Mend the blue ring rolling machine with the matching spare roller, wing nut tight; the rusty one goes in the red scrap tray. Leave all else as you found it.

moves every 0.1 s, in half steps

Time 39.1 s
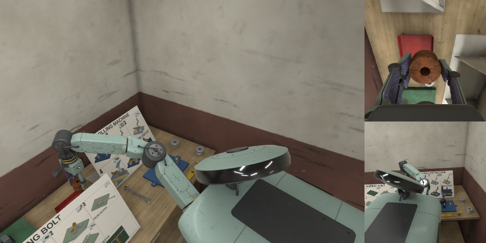C534 R385710432501600500586499449054e473672440

R455588517
R471584512
R486568507
R497544507
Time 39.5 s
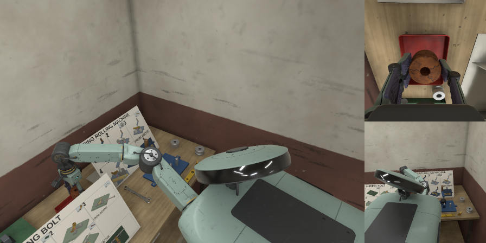C534 R380727434500600500586500449054e468681441

R500518504
hold
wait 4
R502496501
hold
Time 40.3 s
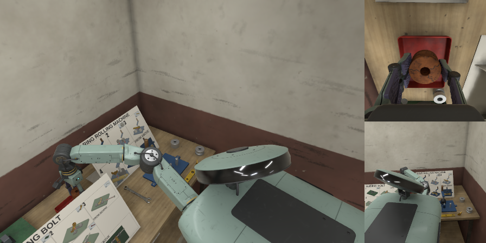C534 R380728435500600500586500449054e469682442

hold
hold
R500514500
R498534499
R500544500
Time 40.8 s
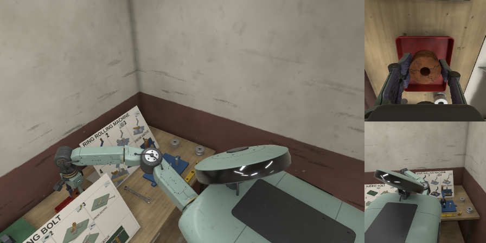C534 R380733435500600500586500449054e469684443

R500540500
R502532501
R500528500
R500514500
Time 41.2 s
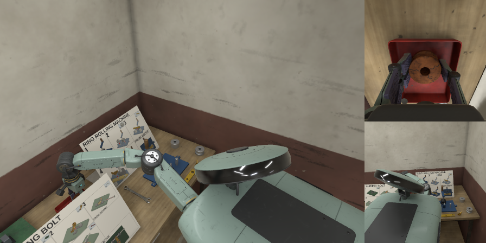C534 R380741435500600500586500449054e469687444

hold
hold
hold
R500500500500500500512
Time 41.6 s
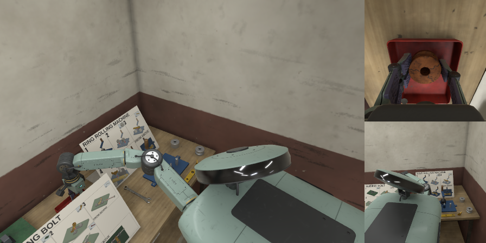C534 R380741435500600500586500449055e469687445

hold
hold
hold
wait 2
R500496500
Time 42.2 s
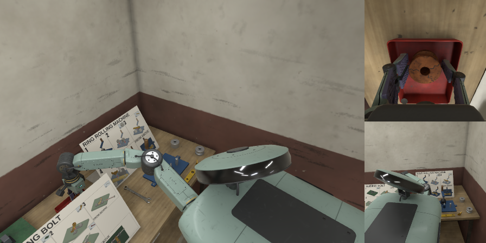C534 R380741435500600500586500449067e469687444

R500474500
R500448500
R500432500
R502426501
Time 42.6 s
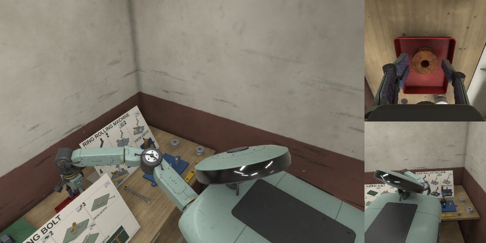C534 R380732435500600500586500449067e469684443

R507424498
R514420497
R528418494
R544416492
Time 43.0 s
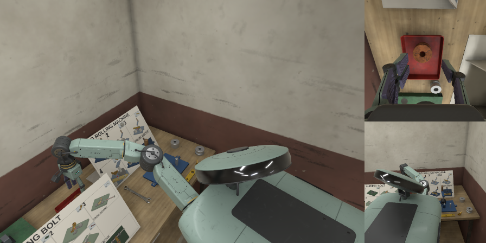C534 R383716434500600500586500449067e470676440

R564416491
R580426499
R594446518e585458536
R601466538
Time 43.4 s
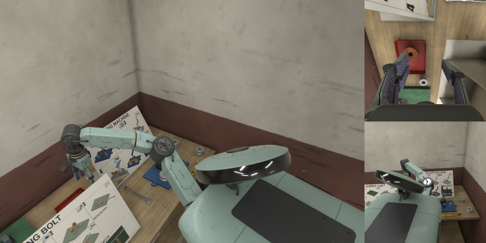C534 R398701434499600501586501449067e484667445

R601486555
R598496562
R597502566
R600502567
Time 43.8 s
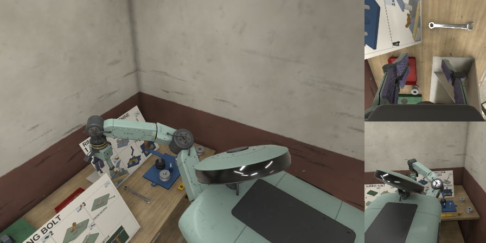C534 R418699446499600501586501449067e505665454

R600502567
R597502566
R598502567
R600502567
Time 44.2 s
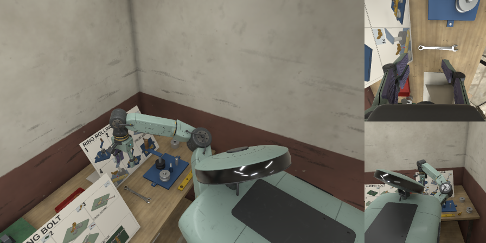C534 R439699459499600500586501449067e525667458

R598502567
R598506567
R598510567
R596512568e578516494
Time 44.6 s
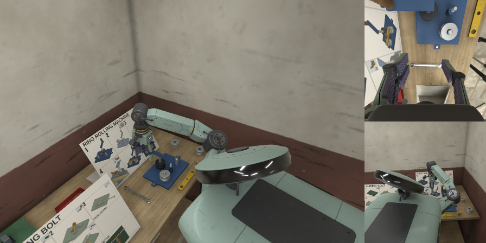C534 R459700472499600500586501449067e543672459

R595514570
R594516567
R594520567
R594522567
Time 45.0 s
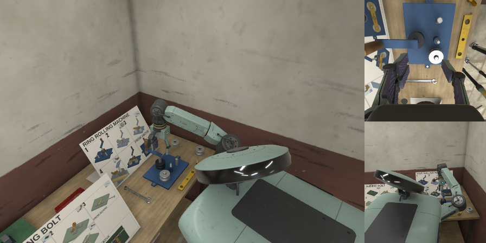C534 R479703486499600500586500449067e558676457

R593524569e559502476
R591526570e554496472
R592530571
R589534569
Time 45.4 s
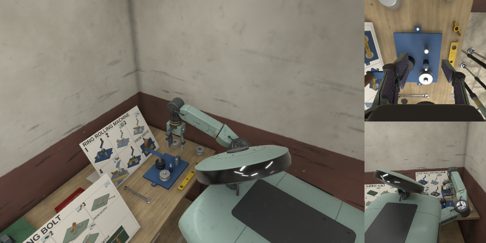C534 R498709500500600500586500449067e569679453

R588534567
R588534567e529508488
R587534569e524496484
R587536569e520502488
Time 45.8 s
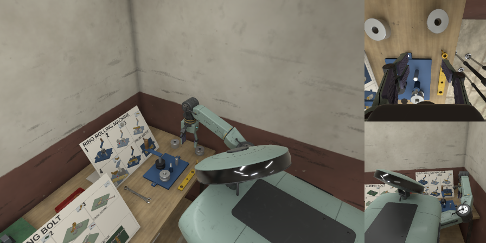C534 R516716514500600500586500449067e575681451

R579536561
R572540556
R547546538
R523544518
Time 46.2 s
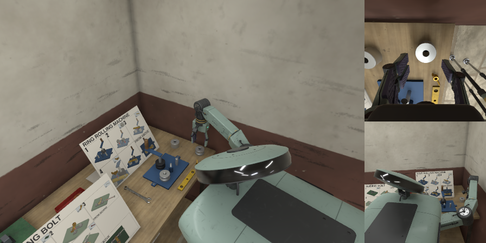C534 R531724525500600499586500449067e577686451

R505528504
R499510502
hold
R500500500
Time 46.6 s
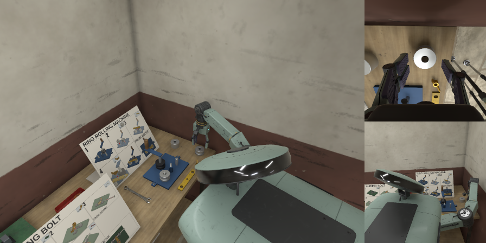C534 R531728525500600500586500449067e578688451

R500500500500500500507
R499508497
R497518497
R497530497
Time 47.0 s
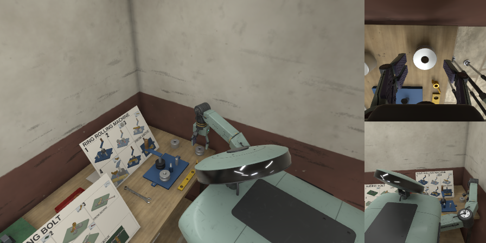C534 R531730525500600500586500449074e579688451

R499536497
R500542500
R502542501
R500538500
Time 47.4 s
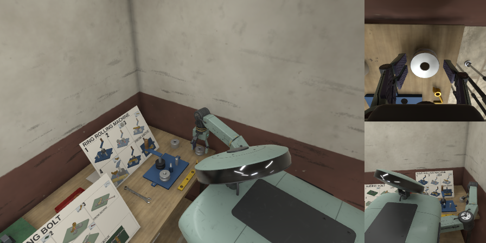C534 R531739525500600500586500449074e580692451

R498530499
R500518500
hold
hold
hold
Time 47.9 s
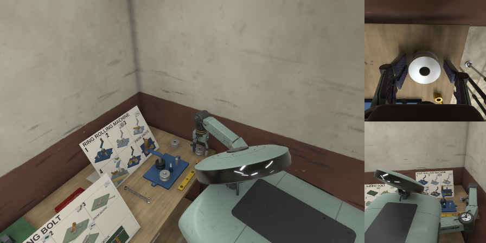C534 R531742525500600500586500449074e581694451

R498500499500500500460
R498500499500500500460
R500500500500500500460
R500500500500500500460
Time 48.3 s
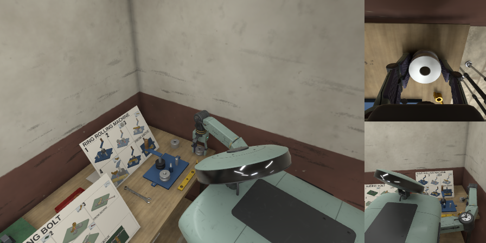C534 R531742525500600500586500449054e581694451

R500500500500500500460
R500500500500500500490
R500500500500500500490
R500500500500500500490
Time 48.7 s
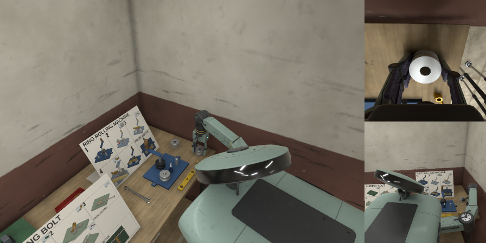C534 R531742525500600500586500449054e581694451

R500486500
R500464500
R500440500
R501426498
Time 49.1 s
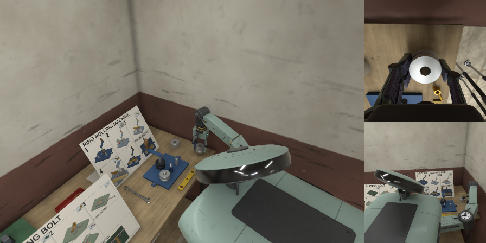C534 R531734525500600500586500449054e580691451

R495424496
R487426489
R469434475
R448450458
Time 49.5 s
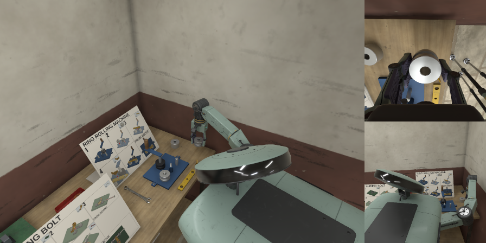C534 R527721521500600500586500449054e577684450

R430470444
R420484436
R415494432
R417496433
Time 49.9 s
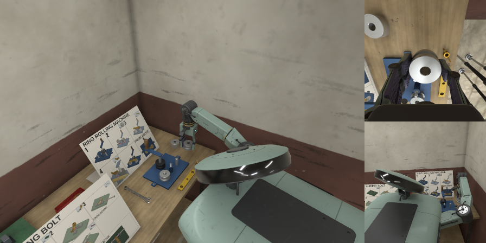C534 R510718508500600501586500449054e576681450

R421502434
R428510442
R445522455
R469532475
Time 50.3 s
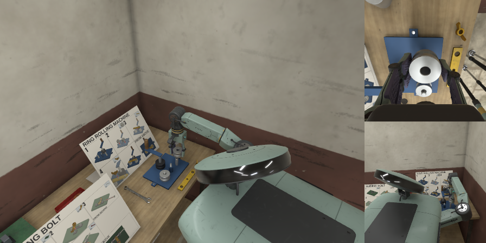C534 R497722498500600500586500449054e572680452

R488530491
hold
R500500500
hold
hold
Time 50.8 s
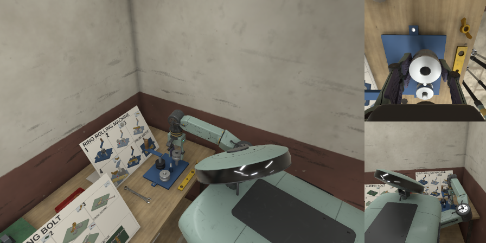C534 R496725497500600500586500449054e573682453

R500504500
R500514500
R500524500
R500530500
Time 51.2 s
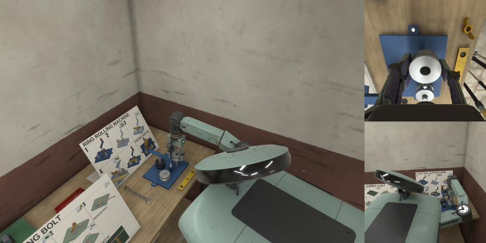C534 R496728497500600500586500449054e573684453

R502536501
R502538501
R502538501
R501532503
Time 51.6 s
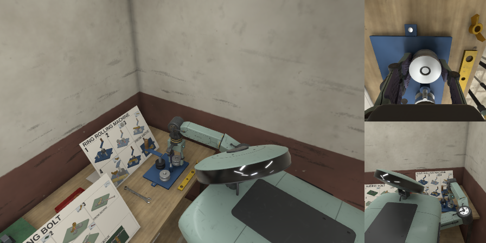C534 R496736497500600500586500449054e574688454

R501518503
hold
R502498501
hold
R502502501500500500513
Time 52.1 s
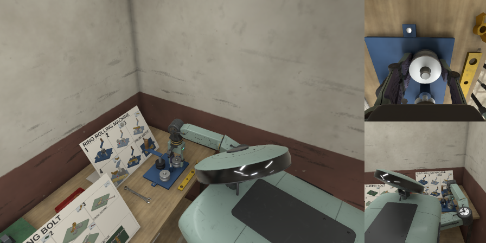C534 R496739497500600500586500449054e574689454

hold
hold
hold
R498498499
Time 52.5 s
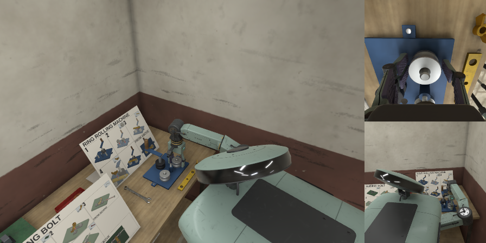C534 R496739497500600500586500449067e575689454

hold
hold
hold
R500496500
R500474500
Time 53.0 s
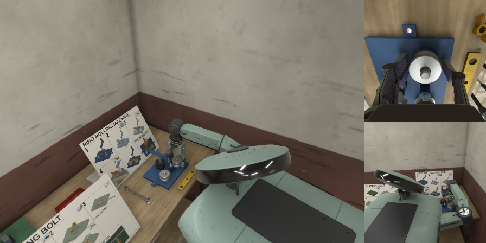C534 R496738497500600500586500449067e574689454

R500450500
R501432498
R505432493
R520448465
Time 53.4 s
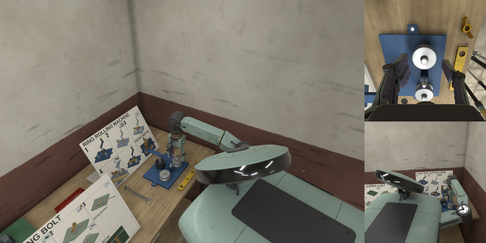C534 R496725496500600500586500449067e573683453

R539468434
R553488409
R555502405e568496441
R549528414
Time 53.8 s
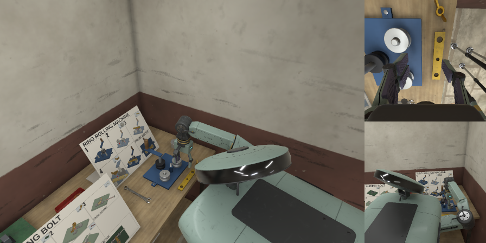C534 R506723479500600501586501449067e585681442

R540550432
R524562456
R513556479
R502534494
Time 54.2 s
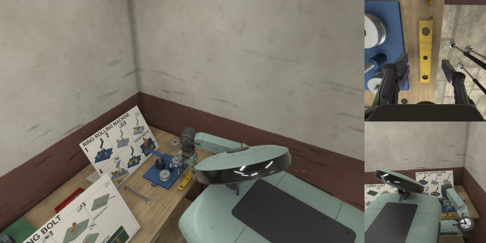C534 R511734471500600500586500449067e593686437

hold
hold
hold
R500516500500502500477
R500532500
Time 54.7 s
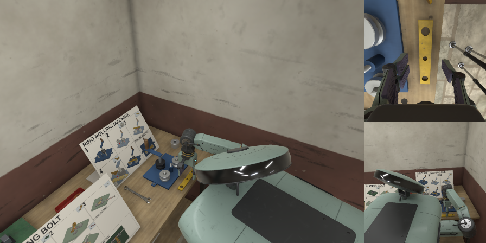C534 R511736471500600500586500448067e593687437

R501538498500500500500
R501532498
R500518500
R500506500
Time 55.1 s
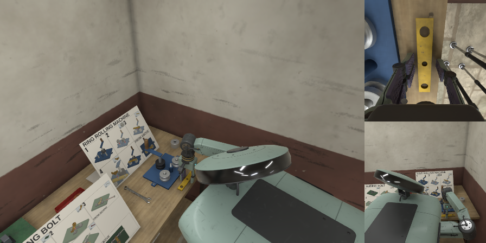C534 R511742471500600500586500448044e594691437

hold
hold
R500500500500500500460
R500500500500500500460
R500500500500500500460
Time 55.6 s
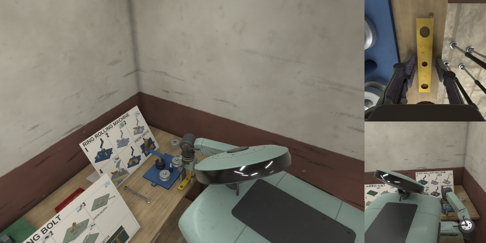C534 R511742471500600500586500448039e594691437

R500500500500500500460
hold
hold
hold
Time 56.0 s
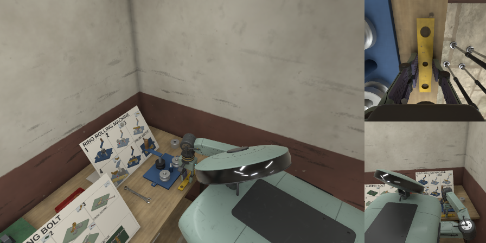C534 R511742471500600500586500448028e594691437

hold
R500488500
R500466500
R499444502
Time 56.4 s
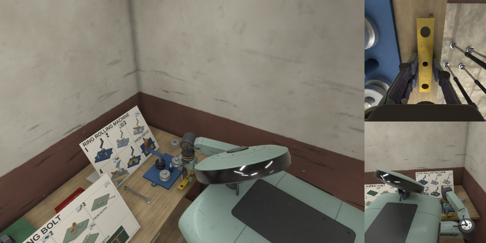C534 R511740471500600500586500448028e594689437

R497432501
R486432507
R474434516
R455446527
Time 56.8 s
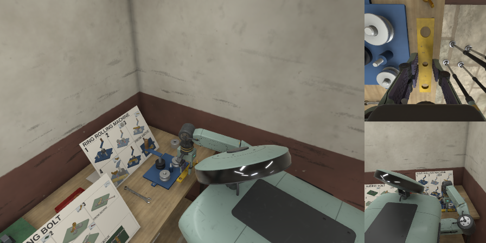C534 R508726472500600500586500448028e590683438

R435464539e436466543
R424482545
R424492545
R439502536
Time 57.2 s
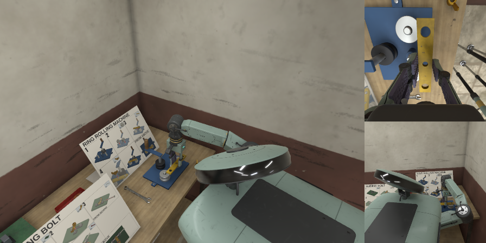C534 R494721481501600499586499448028e576678448

R457512526
R477514515
hold
hold
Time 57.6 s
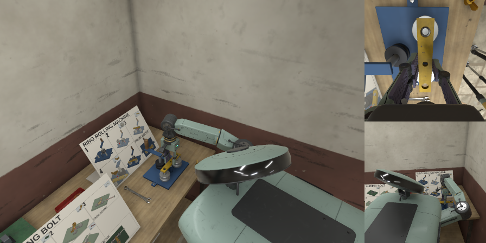C534 R488723484500600500586500448028e571678452

hold
R500506500
R499512502
R500514500
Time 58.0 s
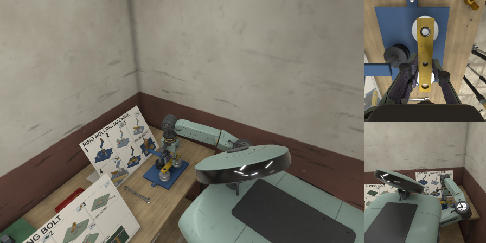C534 R488724485500600500586500448028e571679452

R500514500
R500518500
R500516500
R500516500
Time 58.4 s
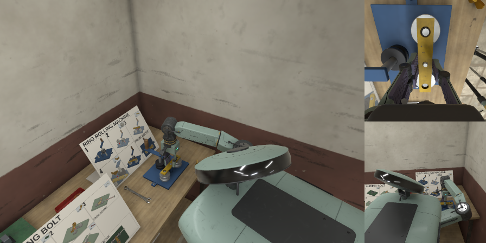C534 R488728484500600500586500448028e572681452

R500516500
hold
R500502500
hold
hold
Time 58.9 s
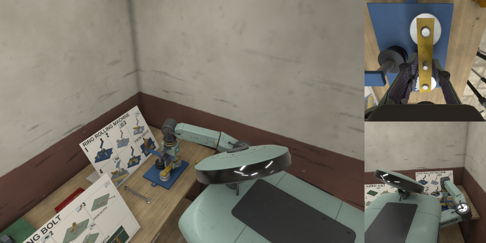C534 R488730484500600500586500448028e572682453

R500500500500500500512
hold
hold
hold
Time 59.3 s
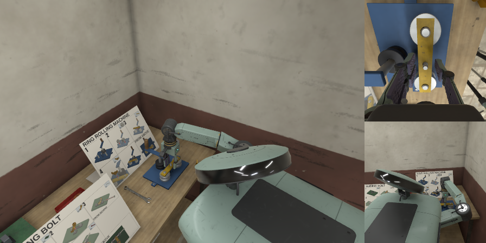C534 R488730485500600500586500448040e572682453

hold
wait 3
R500488500
R500466500
R513454505500494500500
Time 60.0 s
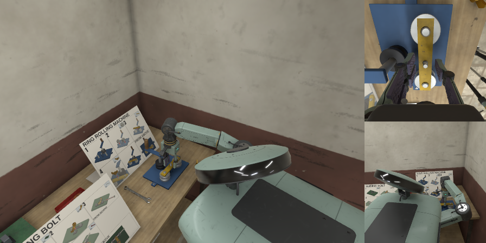C534 R488727484500600500586500448040e571680452

R535460514500484500500
R558476523500476500500
R574490529500468500500
R581498530500466500500
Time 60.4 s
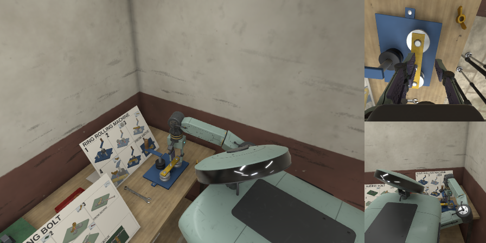C534 R498721488500600500593500462040e577681449

R581500530500464500500
R581500530499464497500e540504470
R580502532501464498500e536486463
R576510530501466498500e535496466
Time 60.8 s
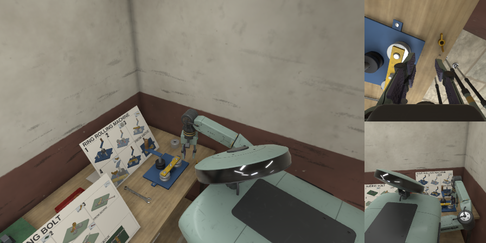C534 R515721494500600500599500486040e586683443

R569526527500470500500e532522478
R548540519500478500500e523530490
R526546510501488498500
R509534504
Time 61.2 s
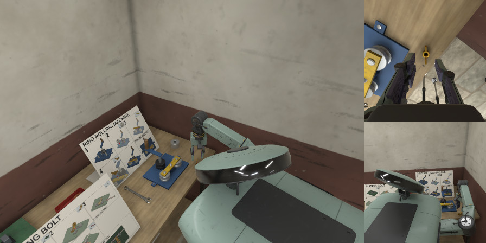C534 R525728498500600500600500503040e591688440

R502518501
R500504500500500500500
hold
hold
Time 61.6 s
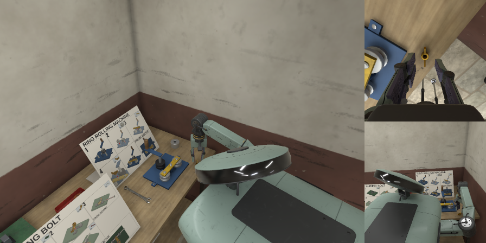C534 R526731498500600500600500503040e592689440

R500516500500500500497
R499534497
R499544497
R501540498
